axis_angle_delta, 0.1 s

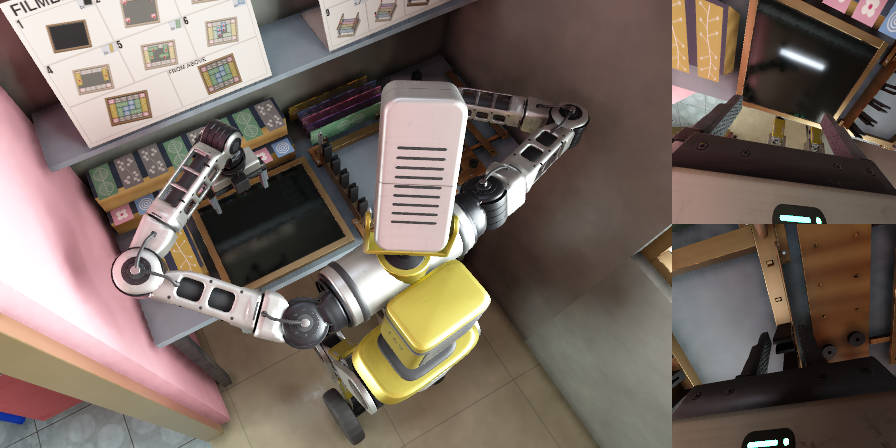R 373 -355 895, 18 -2 -98, -11 -99 0, 38. L 403 167 1054, 0 0 -100, 0 -100 0, 110. Base. Camera -214 311 2049, 39 -25 -89, -56 -83 -1

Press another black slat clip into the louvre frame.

right position: 0.0 0.0 0.0; rotation: -0.14 0.98 -0.14 0.1
left position: 0.0 0.0 0.0
base: 0.0 0.0 0.0
